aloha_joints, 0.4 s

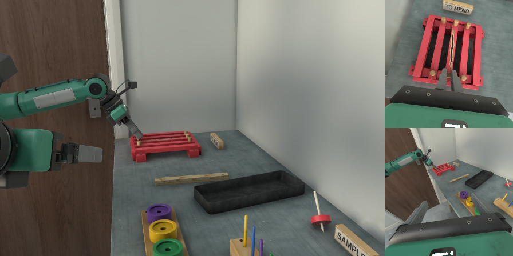R joints 2 48 -4 142 -105 54 -15, 440 -163 221, 48 79 -37, 86 -51 3, 110. L joints 23 53 -18 98 51 -68 11, 657 459 61, 56 -7 -82, -12 -99 0, 12. Torso joints 674. Base. Camera 479 -686 386, 30 92 -26, 95 -31 -2
[0.401, 0.921, -0.314, 1.705, 0.884, -1.192, 0.194, 0.11, 0.031, 0.840, -0.063, 2.479, -1.829, 0.945, -0.270, 1.00, 0.674, 0.000, 0.000, 0.000]

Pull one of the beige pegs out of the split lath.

[0.450, 0.942, -0.302, 1.745, 0.911, -1.259, 0.216, 0.00, 0.031, 0.839, -0.064, 2.478, -1.829, 0.945, -0.271, 1.00, 0.675, 0.000, 0.000, 0.000]
